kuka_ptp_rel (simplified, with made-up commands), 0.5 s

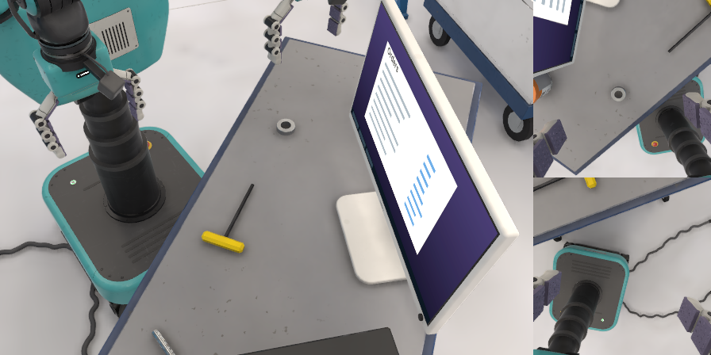R joints -6 21 144 0 90 6, 446 -133 211, 0 0 -100, 0 -100 0, 116. L joints 5 23 134 0 90 -5, 504 222 246, 0 0 -100, 0 -100 0, 116. Torso joints 244. Camera 1028 -260 789, -49 38 -78, 61 80 0

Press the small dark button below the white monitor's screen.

R: PTP_REL {A1 0.01, A2 1.16, A3 1.34, A4 0.00, A5 0.01, A6 0.02}
L: PTP_REL {A1 0.00, A2 0.98, A3 1.26, A4 0.00, A5 0.01, A6 -0.02}
SET_torso({t1 -17.6})
